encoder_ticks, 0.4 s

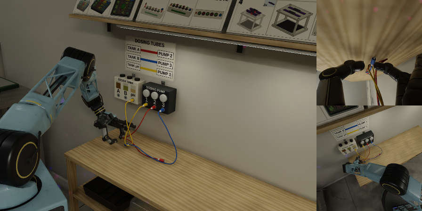R joints -43 71 15 64 -53 73 59, 681 509 856, 31 -54 -78, 92 36 12, 22, tips 0 -24 158, 30 124 157, 0 21 160, -30 124 157. Torso joints 585. Base. Camera -18 -726 1632, 57 73 -37, 80 -60 5
1554,2851,2214,2773,1450,2883,2724,22,0,-24,158,30,124,157,0,21,160,-30,124,157,585,0,0,2048

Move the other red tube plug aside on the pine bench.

1577,2885,2207,2693,1489,2931,2722,22,0,-24,158,30,124,158,0,21,160,-30,124,158,585,0,0,2048
